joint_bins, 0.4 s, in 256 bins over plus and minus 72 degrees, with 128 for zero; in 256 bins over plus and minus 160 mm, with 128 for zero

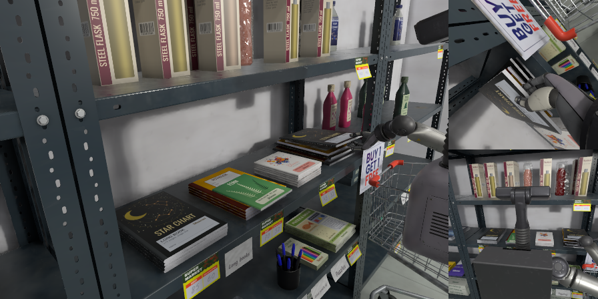R joints 128 114 73 135 62 61 33, 443 -381 94, 98 -13 12, 12 -1 -99, 5, tips 13 39 103, 18 56 105, 4 57 105, -11 58 102. Torso joints 593. Base. Camera -48 776 459, 68 -65 -32, -70 -71 -5

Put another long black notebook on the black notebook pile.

129 128 129 128 128 128 128 0 129 135 122 128 123 126 128 126 127 128 126 128 128 128 128 128
